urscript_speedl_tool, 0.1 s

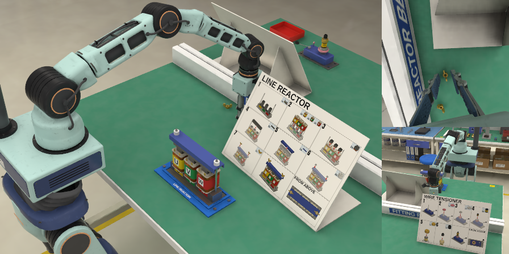R 192 1133 1541, 0 100 0, -66 0 -75, 34. Base. Camera 1165, 0 61 80, 100 0 0

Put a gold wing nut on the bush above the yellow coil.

speedl(in_tool([-0.004, -0.005, 0.008, 0.00, 0.00, 0.00]), a=5)
rq_move(192)
set_base([0.000, 0.000, 0.00])
